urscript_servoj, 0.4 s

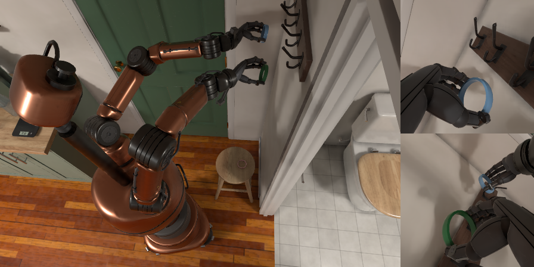R joints -45 17 -26 108 -122 35 38, 589 -138 1577, 69 -69 -24, 71 71 0, 59, tips 13 5 104, 18 77 105, 3 77 105, -10 72 102. L joints 16 65 80 73 -139 51 144, 729 -1 1584, 68 -70 -22, -71 -70 0, 59, tips 13 -5 104, 17 -76 105, 4 -76 105, -10 -71 102. Torso joints 435. Camera 96 -536 2317, 22 43 -88, 78 -62 -10
servoj([-0.7845, 0.2946, -0.4473, 1.8806, -2.1209, 0.6083, 0.6649]) # right
rq_move(67) # right
set_thumb([0.013, 0.005, 0.104]) # right
set_index([0.018, 0.077, 0.105]) # right
set_middle([0.003, 0.077, 0.105]) # right
set_ring([-0.010, 0.072, 0.102]) # right
servoj([0.2856, 1.1337, 1.3949, 1.2776, -2.4247, 0.8892, 2.5192]) # left
rq_move(69) # left
set_thumb([0.013, -0.005, 0.104]) # left
set_index([0.017, -0.076, 0.105]) # left
set_middle([0.004, -0.076, 0.105]) # left
set_ring([-0.010, -0.071, 0.102]) # left
set_torso([0.435])

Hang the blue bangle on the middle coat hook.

servoj([-0.7771, 0.3002, -0.4420, 1.8913, -2.1421, 0.6151, 0.6901]) # right
rq_move(114) # right
set_thumb([0.013, 0.024, 0.102]) # right
set_index([0.018, 0.067, 0.106]) # right
set_middle([0.003, 0.070, 0.105]) # right
set_ring([-0.010, 0.070, 0.102]) # right
servoj([0.2909, 1.1400, 1.3905, 1.2878, -2.4384, 0.8882, 2.5330]) # left
rq_move(116) # left
set_thumb([0.013, -0.024, 0.103]) # left
set_index([0.017, -0.067, 0.105]) # left
set_middle([0.004, -0.069, 0.105]) # left
set_ring([-0.010, -0.068, 0.102]) # left
set_torso([0.478])
